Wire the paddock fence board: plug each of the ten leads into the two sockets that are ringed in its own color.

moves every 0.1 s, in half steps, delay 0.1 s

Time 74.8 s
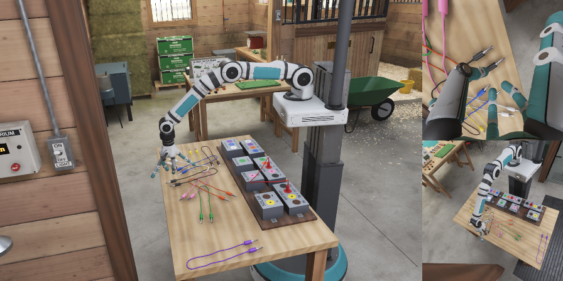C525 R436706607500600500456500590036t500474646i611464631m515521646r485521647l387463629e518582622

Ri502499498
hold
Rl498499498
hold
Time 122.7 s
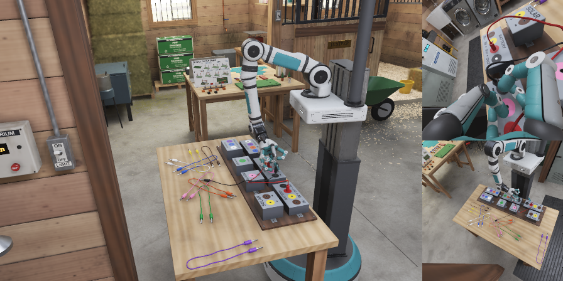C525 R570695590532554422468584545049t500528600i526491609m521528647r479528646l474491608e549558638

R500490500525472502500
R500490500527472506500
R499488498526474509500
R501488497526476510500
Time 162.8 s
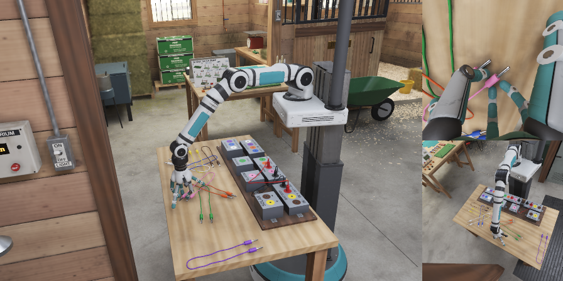C525 R454721571500600500419500559027t500479647i613463629m513518646r488517647l387464629e522589601

Rt500505500m497497500r503495500
Rt500505500m497497500r503495500
Rt500500499m498496500r501499499
Rt500499499m498496500
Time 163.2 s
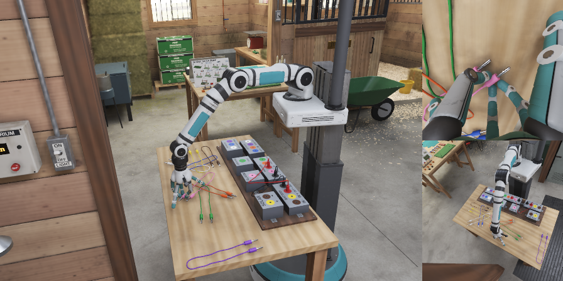C525 R454721571500600500419500559017t500484647i613463629m510514646r490513648l387464629e522588601

Rm498496500
Rm497496500
Rt500506497i499500501m497496497r504495497l501500500
Rt500519488i495501504m491487489r510486490l505501504
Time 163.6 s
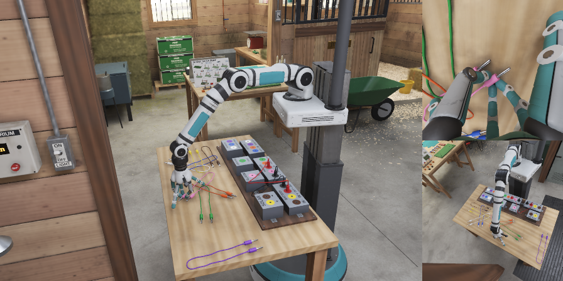C525 R454721571500600500419500559015t500483647i613463629m508511647r491513646l387464629e522589601

Rt500530478i494502505m485479480r516478482l506502505
Rt500531475i494502505m484477478r516477480l506502505
Rt500530477i494502505m485477480r515478481l506502505
Ri494502505l506502505
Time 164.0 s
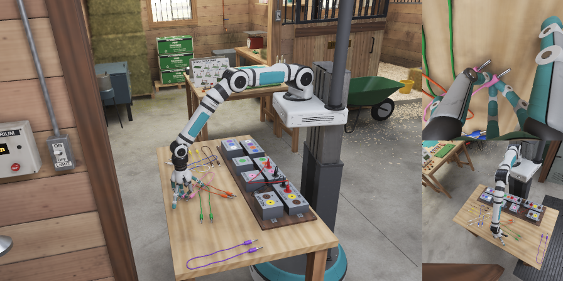C525 R454721571500600500419500559009t500486645i607465634m506510645r494510644l393465634e522589601

Ri494502504m486477480l506502504
Ri494502504l506502504
Ri494502504l506502504
Ri493502504m485477479l507502504
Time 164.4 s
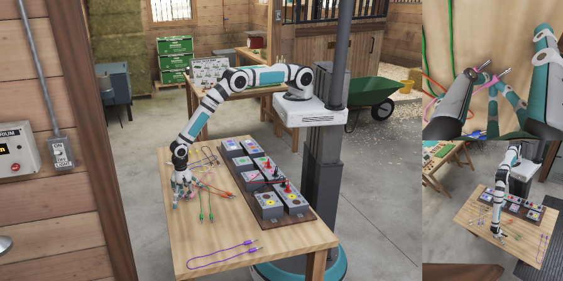C525 R454721571500600500419500559009t500486645i600467639m506510645r494510644l400467639e522589601

Ri493502504l507502504
Ri494502503l507502504
Ri495502503l506502503
R501488502i496502502l506502503
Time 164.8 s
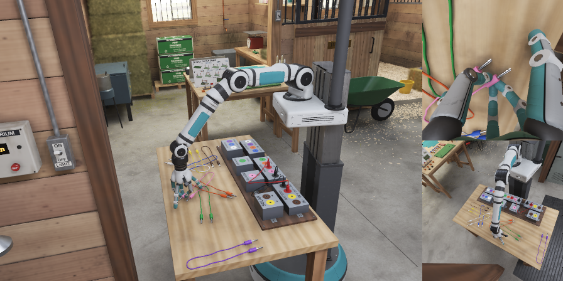C525 R454721571500600500419500559009t500486645i592470643m506510645r494510644l405469642e522589601

R501472502
R501448502
R503428503499498503500
R504410505
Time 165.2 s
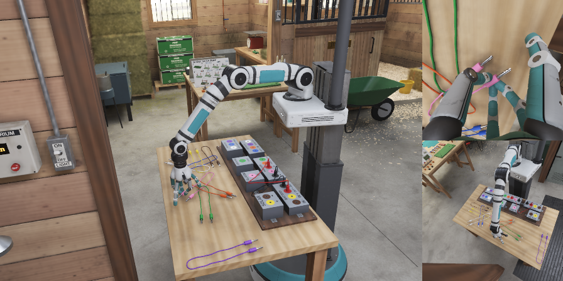C525 R453715571500600500419500559009t500486645i589471645m506510645r494510644l410471645e523584601

R508400508497496503500
R509396511498494505500
R511396515500494504500
R513396516500496504500
